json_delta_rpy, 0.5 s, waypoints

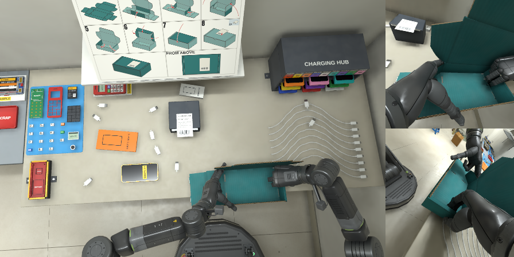R 449 -205 849, 2 -6 -100, -2 100 -6, 4, tips 16 32 123, 23 51 122, 6 51 121, -10 44 55, -22 41 51. L 435 -17 870, 1 -77 -64, -98 -14 16, 96, tips 14 29 115, 24 -135 106, 5 -127 122, -9 -33 68, -20 -34 62. Base. Camera 421 124 1984, 22 -1 -98, -6 -100 0

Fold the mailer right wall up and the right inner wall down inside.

{"right": {"position": {"x": -1.6, "y": 0.3, "z": -12.4}, "rotation": {"roll": 0.8, "pitch": 1.1, "yaw": -0.4}, "grip": 0.00, "thumb": {"thumb_x": 3.7, "thumb_y": 28.3, "thumb_z": -11.2}, "index": {"index_x": -1.1, "index_y": -5.1, "index_z": -2.3}, "middle": {"middle_x": -0.2, "middle_y": -4.0, "middle_z": -2.2}, "ring": {"ring_x": 0.0, "ring_y": -0.1, "ring_z": 1.1}, "little": {"little_x": 0.7, "little_y": -0.3, "little_z": 1.0}}, "left": {"position": {"x": 1.2, "y": -1.6, "z": 6.0}, "rotation": {"roll": -0.2, "pitch": 4.2, "yaw": -0.2}, "thumb": {"thumb_x": -1.3, "thumb_y": 2.7, "thumb_z": -1.8}, "index": {"index_x": 0.6, "index_y": 0.8, "index_z": 0.4}, "middle": {"middle_x": -2.4, "middle_y": -0.4, "middle_z": -2.7}, "ring": {"ring_x": -0.3, "ring_y": 0.0, "ring_z": -1.1}, "little": {"little_x": 0.6, "little_y": -0.6, "little_z": -0.3}}, "base": {"forward": 0.0, "left": 0.1, "turn_left": 0.0}}
